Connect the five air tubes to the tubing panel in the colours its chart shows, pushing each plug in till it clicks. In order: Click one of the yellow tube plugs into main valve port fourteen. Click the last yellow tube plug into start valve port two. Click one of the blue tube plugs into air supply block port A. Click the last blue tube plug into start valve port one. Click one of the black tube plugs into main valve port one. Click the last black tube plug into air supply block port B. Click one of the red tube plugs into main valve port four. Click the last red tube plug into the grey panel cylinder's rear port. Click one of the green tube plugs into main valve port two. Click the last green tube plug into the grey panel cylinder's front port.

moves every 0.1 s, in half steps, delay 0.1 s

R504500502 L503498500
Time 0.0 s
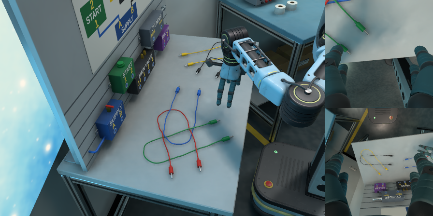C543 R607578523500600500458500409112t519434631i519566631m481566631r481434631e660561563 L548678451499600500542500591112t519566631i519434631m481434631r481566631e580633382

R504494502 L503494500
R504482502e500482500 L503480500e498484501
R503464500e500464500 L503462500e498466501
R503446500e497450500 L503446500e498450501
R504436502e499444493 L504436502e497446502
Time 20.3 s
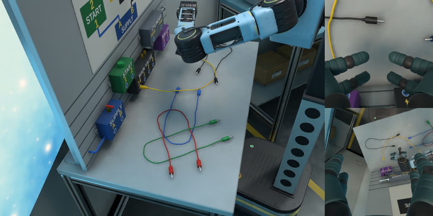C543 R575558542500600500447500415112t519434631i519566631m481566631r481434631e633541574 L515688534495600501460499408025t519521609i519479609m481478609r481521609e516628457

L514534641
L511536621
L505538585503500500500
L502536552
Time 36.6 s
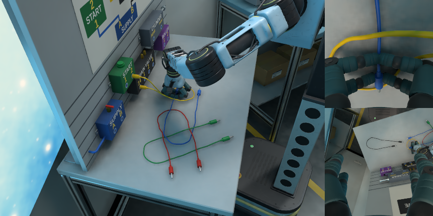C543 R575558542500600500447500415112t519434631i519566631m481566631r481434631e633541574 L500713489501600506405500531000t519504605i519495605m481489607r481512607e522626420

L512424493
L516396488
L515372481
L513360467
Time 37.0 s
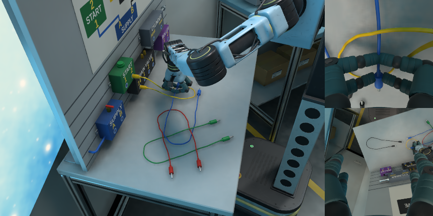C543 R575558542501600500447500415112t519434631i519566631m481566631r481434631e633541574 L501702488501600506405499531000t519504605i519495605m481488607r481511607e523622416

L507358447499494498500
L497370424499486498500
L480404396499464498500
L467440376499444498500
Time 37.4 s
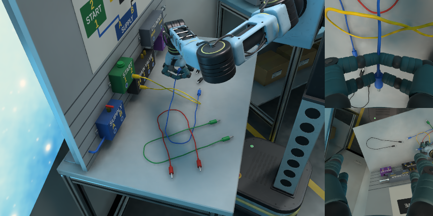C543 R575558542501600500447500415112t519434631i519566631m481566631r481434631e633541574 L502679479501600506404499527000t519504605i519495605m481488607r481511607e529612405

L456480362499426498500
L449506357500416500500
L445526358500412500500
L443534359500410500500e543484474
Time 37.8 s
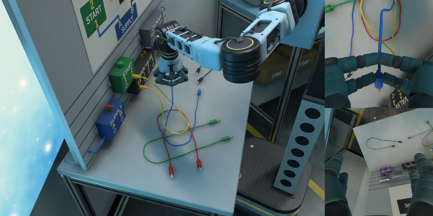C543 R575558542501600500447500415112t519434631i519566631m481566631r481434631e633541574 L495672457499600506401500488000t519504605i519495605m481488607r481511607e542604394

L440542364497410500500
L435546371498410501500
L423556385498410501500
L413566401498412501500
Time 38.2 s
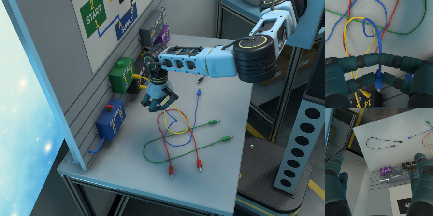C543 R575558542500600500447500415112t519434631i519566631m481566631r481434631e633541574 L484680433497600505421501438000t519504605i519495605m481488607r481511607e548601391

L408572434498420501500
L412570465497434502500
L428558493497458502500
L448542505497478502500
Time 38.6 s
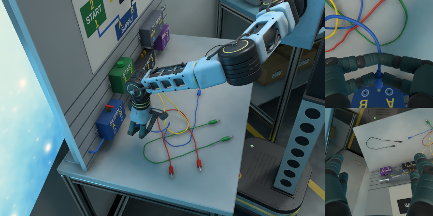C543 R575558542500600500447500415112t519434631i519566631m481566631r481434631e633541574 L468692418496600503460501408000t519504605i519495605m481488607r481511607e539607396

L472524509
hold
hold
hold
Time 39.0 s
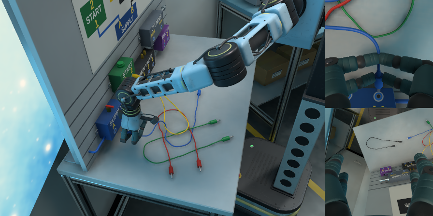C543 R575558542500600500447500415112t519434631i519566631m481566631r481434631e633541574 L461697419495600502469500405000t519504605i519495605m481488607r481511607e533612402

hold
L495498504501500502500
L489500506501502504500
L485498507
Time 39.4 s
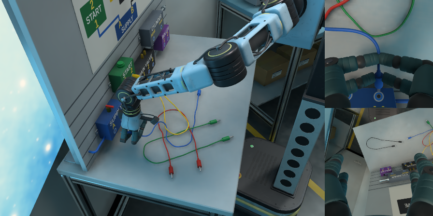C543 R575558542501600500447500415112t519434631i519566631m481566631r481434631e633541574 L461698419494600502469500405000t519504605i519495605m481488607r481511607e533612402

L485498507
L485498507
L483498508
L482498509
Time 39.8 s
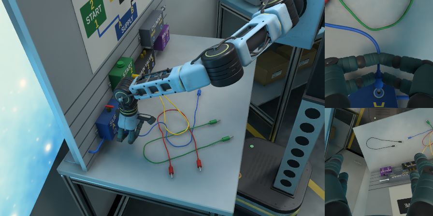C543 R575558542501600500447500415112t519434631i519566631m481566631r481434631e633541574 L458698420493600502468500405000t519504605i519495605m481488607r481511607e531613404

L479498509
L476498508
L475496510501500502500
L473498511
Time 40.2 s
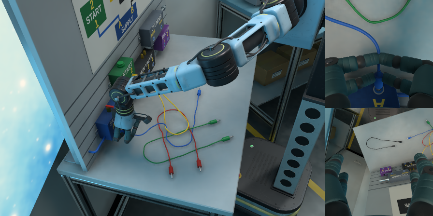C543 R575558542500600500447500415112t519434631i519566631m481566631r481434631e633541574 L454698421493600502468500405000t519504605i519495605m481488607r481511607e529615407

L474498512
L473498511e478502527
L473500511e481502525
L476500511
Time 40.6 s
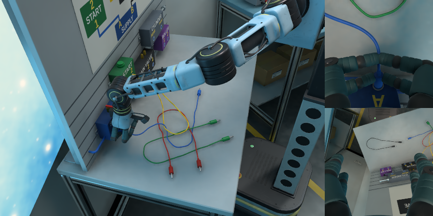C543 R577558541500600500447500415112t519434631i519566631m481566631r481434631e633541574 L452697421492600503468500405000t519504605i519495605m481488607r481511607e526616410

hold
hold
hold
hold
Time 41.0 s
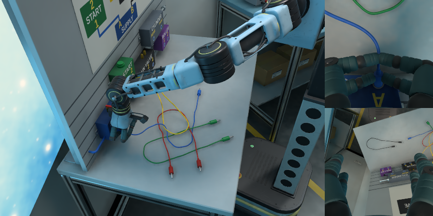C543 R577558541500600500447500415112t519434631i519566631m481566631r481434631e633541574 L452697422492600503468500405000t519504605i519495605m481488607r481511607e526616411

L491500507
L498500504
L504500502
L508500501
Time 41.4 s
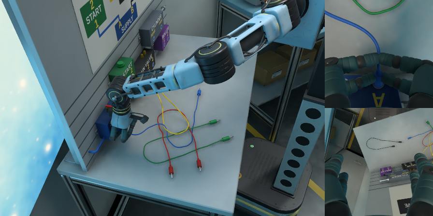C543 R576558541500600500447500415112t519434631i519566631m481566631r481434631e633541574 L452697422491600503468500405000t519504605i519495605m481488607r481511607e526616410

Lm500523476
hold
hold
hold
L505500504t500488490i500518482m500521479r500479479
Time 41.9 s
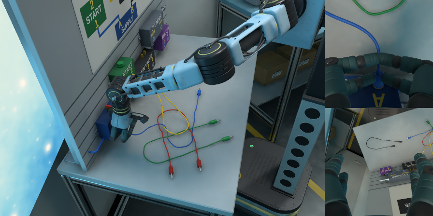C543 R575558542501600500447500415112t519434631i519566631m481566631r481434631e633541574 L452697422492600503468500405000t519504605i519495605m481489607r481511607e527615408

L502500503t500499497i500507493m500512491r500489491
L502498503t500511502i500491502m500497500r500504500
L505494504t500516503i500484503m500491502r500510502
L519484498t500516504i500482504m500490502r500510502
L536472495499504498500t500509502i500486502m500491502r500510502
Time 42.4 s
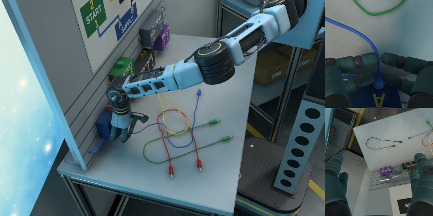C543 R575558542500600500447500415112t519434631i519566631m481566631r481434631e633541574 L452697422492600503468500405007t519513607i519489607m481486607r481515607e527615408

L564452491499516498500t500503501i500495501m500496501r500504501
L589438494500534500500m500499500r500501500
L616432509500558500500t500499500i500502500m500501500r500499500
L633436528499576498500
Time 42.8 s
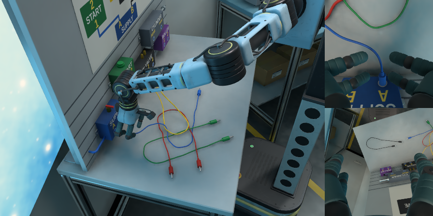C543 R575558542501600500447500415112t519434631i519566631m481566631r481434631e633541574 L461691421493600503460499408028t519522609i519478609m481478609r481522609e535609400

L639448554499588498500r500499500
L637464578498592497500
L627480598499594496500
L620492612499596496500
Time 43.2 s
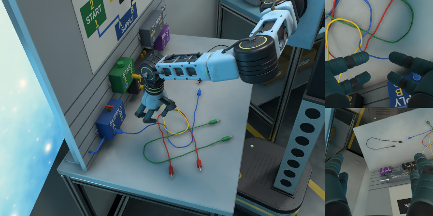C543 R575558542501600500447500415112t519434631i519566631m481566631r481434631e633541574 L484681428494600504422498437025t519521609i519479609m481479609r481521609e549601390

L615502618500596497500
L613506622500590497500
L611510624500574497500
L608514626500554497500
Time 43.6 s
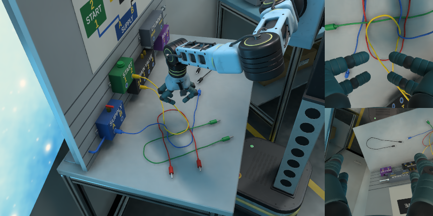C543 R575558542501600500447500415112t519434631i519566631m481566631r481434631e633541574 L503681448497600505401498489025t519521609i519479609m481479609r481521609e550600390

L602526628500532497500
L593538626
L569558611e417570572
L542572589e430562572
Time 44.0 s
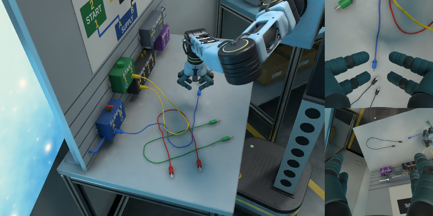C543 R575558542500600500447500415112t519434631i519566631m481566631r481434631e633541574 L521685470500600505401499513025t519521609i519479609m481479609r481521609e538608397

L514572557e453548557
L499558531
L495536514
hold
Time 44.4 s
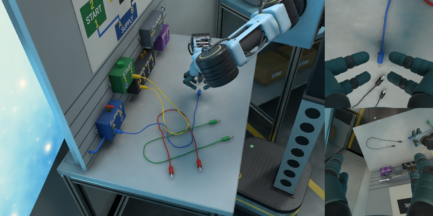C543 R575558542501600500447500415112t519434631i519566631m481566631r481434631e633541574 L525697483501600505401500513025t519521609i519479609m481479609r481521609e528617407

hold
hold
L502498499500500500500
hold
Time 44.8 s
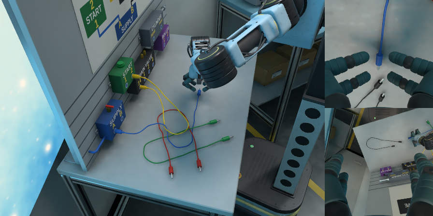C543 R575558542500600500447500415112t519434631i519566631m481566631r481434631e633541574 L525699483500600506401500513025t519521609i519479609m481479609r481521609e528618408

hold
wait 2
L502510499500504500500
L500524497500510500500
L500540497500514500500
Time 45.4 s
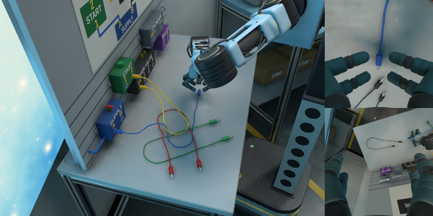C543 R575558542501600500447500415112t519434631i519566631m481566631r481434631e633541574 L525699483501600506401500514025t519521609i519479609m481479609r481521609e528618408

L500548497500514500500
L500548497
L502544499
L503532500
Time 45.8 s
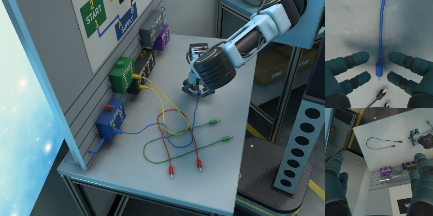C543 R575558542501600500447500415112t519434631i519566631m481566631r481434631e633541574 L524707482502600505402500521025t519521609i519479609m481479609r481521609e527621410

L503524500
hold
hold
L503504500
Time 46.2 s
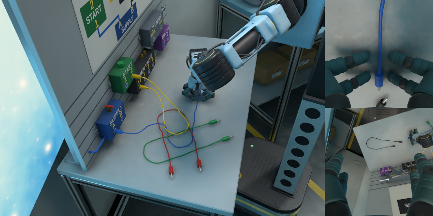C543 R575558542500600500447500415112t519434631i519566631m481566631r481434631e633541574 L524712482501600505402500522025t519520608i519479609m481479609r481521609e527623411

hold
hold
L503504500t500496501i500504501m500505500r500495500
L503506500
Lt500496501i500504501m500505500r500495500
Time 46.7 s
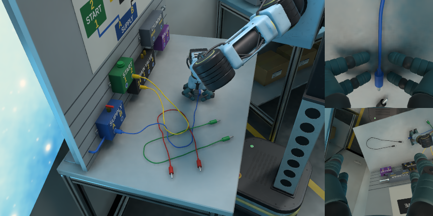C543 R575558542500600500447500415112t519434631i519566631m481566631r481434631e633541574 L524712482501600505402500522021t519519608i519481608m481481609r481519609e527623411

L504508499t500496501i500504501m500505500r500495500
Lt500496501i500504501m500505500r500495500
L504508499t500496501m500505500r500495500
L502510499t500497502i500503502m500499500r500501500
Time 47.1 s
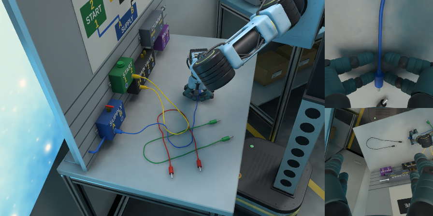C543 R575558542500600500447500415112t519434631i519566631m481566631r481434631e633541574 L524712482501600505402500522010t519513607i519487607m481486609r481514609e527623412

Lt500497502i500503502m500499500r500501500
Lt500497502i500503502
Lt500497502i500503502
Lt500497502i500503502
L504510499t500497502i500503502
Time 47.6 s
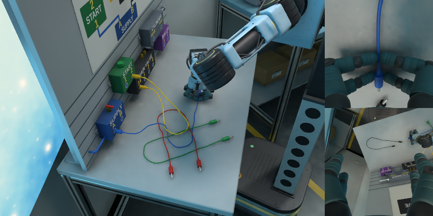C543 R575558542500600500447500415112t519434631i519566631m481566631r481434631e633541574 L524712483501600505402500522000t519508607i519491607m481486609r481514609e527623412

Lt500501502i500501502
Lt500495497i500509494m500511493r500489493
Lt500489490i500518483m500521482r500479482
Lt500484484i500523474m500525472r500475472
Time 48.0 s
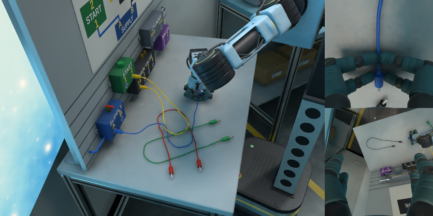C543 R575558542500600500447500415112t519434631i519566631m481566631r481434631e633541574 L524712483501600505402500522000t519507607i519492607m481486608r481514608e527623412

Lt500486487i500521477m500524475r500477475
L503504498m500523476r500477476
L502502499i500520479
L502500499
hold
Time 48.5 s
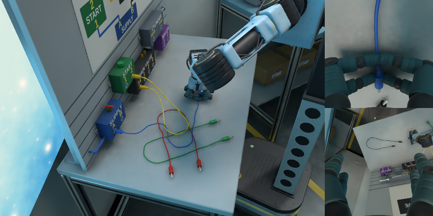C543 R575558542500600500447500415112t519434631i519566631m481566631r481434631e633541574 L524713483501600505402500522000t519504605i519495605m481488607r481512606e527623412

hold
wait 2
L503480498
L502456499500498500500
L498422497500486500500
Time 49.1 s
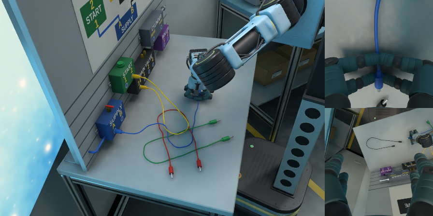C543 R575558542501600500447500415112t519434631i519566631m481566631r481434631e633541574 L524711482501600505402500522000t519504605i519495605m481488607r481512606e527623411

L492396493500470500500
L479376483500446500500
L462366471500428500500
L438376452500414500500
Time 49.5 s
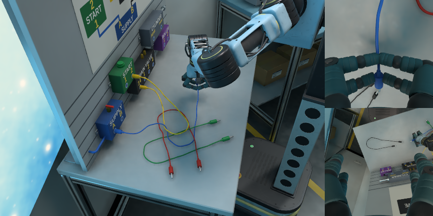C543 R575558542501600500447500415112t519434631i519566631m481566631r481434631e633541574 L521693480500600506400500500000t519504605i519495605m481488607r481512606e529616406

L414396435499410498500
L396426421499408498500
L384448413499408498500
L376464412500408500500
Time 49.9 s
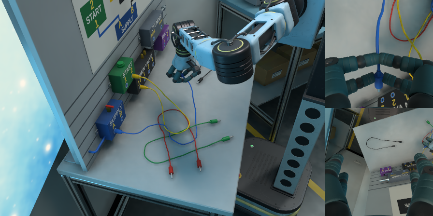C543 R575558542500600500447500415112t519434631i519566631m481566631r481434631e633541574 L506676469498600505414500449000t519504605i519495605m481488607r481511606e537607398

L373472419498410501500
L377484436498416501500
L387494456498426501500
L410504479498446501500
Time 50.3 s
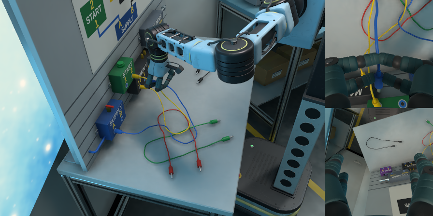C543 R575558542500600500447500415112t519434631i519566631m481566631r481434631e633541574 L484672455496600503452501412000t519504605i519495605m481488607r481511606e538606397

L436508496498468504500
L467508503498486504500
L488504504
hold
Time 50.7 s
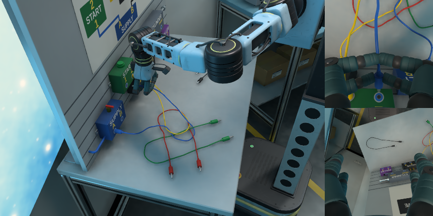C543 R575558542501600500447500415112t519434631i519566631m481566631r481434631e633541574 L473674454495600502470500405000t519504605i519495605m481488607r481511606e532609402

hold
hold
hold
L494500502500502500500
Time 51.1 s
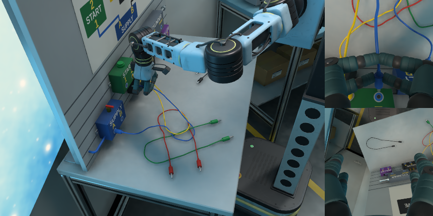C543 R575558542500600500447500415112t519434631i519566631m481566631r481434631e633541574 L473674454495600502470500405000t519504605i519495605m481488607r481511606e532609402

L488500504501504502500
L484498505
L483498508
L485498507
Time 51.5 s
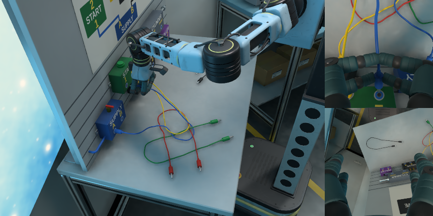C543 R575558542501600500447500415112t519434631i519566631m481566631r481434631e633541574 L470674455494600502468500405000t519504605i519495605m481488607r481511606e531610403

L483498508e484498515
L481498508
L479496509
L479498509
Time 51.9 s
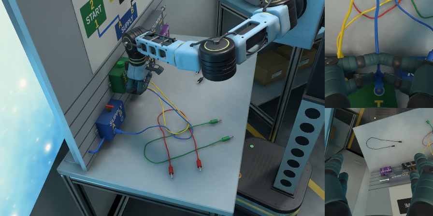C543 R575558542500600500447500415112t519434631i519566631m481566631r481434631e633541574 L466674456494600502468500405000t519504605i519495605m481488607r481511606e529610406

L475498510
L471498512
L473500511
L473498511
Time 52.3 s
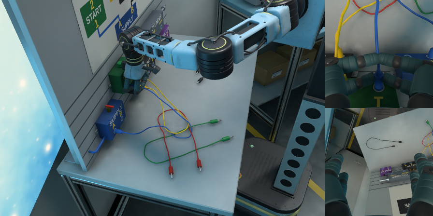C543 R576558541500600500447500415112t519434631i519566631m481566631r481434631e633541574 L464674456494600502468500405000t519504605i519495605m481488607r481511606e526611409

L473500511
L473502511
L475502510499500498500
hold
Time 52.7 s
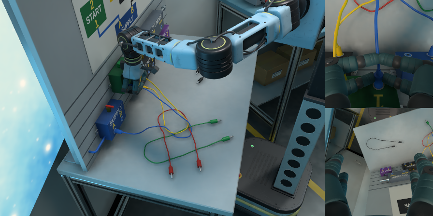C543 R576558541500600500447500415112t519434631i519566631m481566631r481434631e633541574 L463674457494600502468500405000t519504605i519495605m481488607r481511607e525611410

Lm500523475
hold
L482500509
L489500506
L500498503
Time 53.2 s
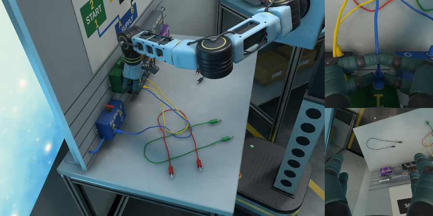C543 R577558541500600500447500415112t519434631i519566631m481566631r481434631e632541574 L463674457493600502468500405000t519504605i519495605m481488607r481511607e525611410

L506498501
L510498500
hold
hold
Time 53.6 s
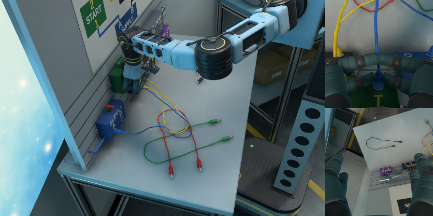C543 R575558542501600500447500415112t519434631i519566631m481566631r481434631e633541574 L463674457493600502468500405000t519504605i519495605m481488607r481511607e526611408

hold
hold
hold
L507500502m500523476
L504498502t500493493i500513486m500518483r500483484
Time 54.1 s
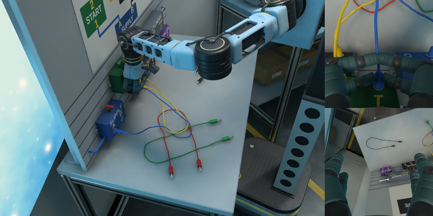C543 R575558542501600500447500415112t519434631i519566631m481566631r481434631e633541574 L463674457494600502468500405000t519504605i519495605m481488607r481511607e527611408

Lt500505500i500498498m500504496r500496496
L506492501t500515503i500486503m500493501r500508502
L513480500t500516504i500483504m500490502r500509502
L523464500500500500500t500514504i500483504m500490502r500510503
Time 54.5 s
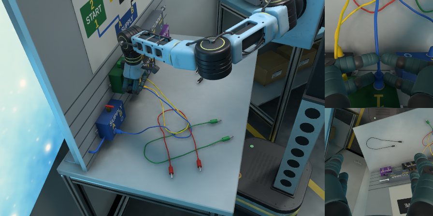C543 R575558542501600500447500415112t519434631i519566631m481566631r481434631e633541574 L463673457494600502468500405007t519513607i519489606m481485607r481515607e527611408

L540444509500494500500t500505502i500491502m500494502r500506502
L555434525500486500500t500501500i500498500m500498500r500502500
L571446559500472500500i500501500m500501500r500499500
L580470593499458498500m500501500
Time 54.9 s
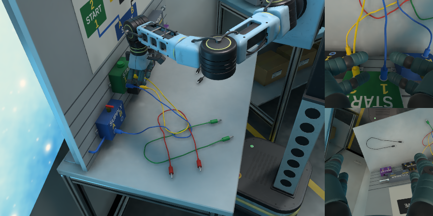C543 R575558542501600500447500415112t519434631i519566631m481566631r481434631e633541574 L470664459494600502473500404027t519522609i519478609m481478609r481522609e529609405

L581500617500446497500t500499500
L577522628500438497500
L575540629500436497500
L576550626502434499500e456532577
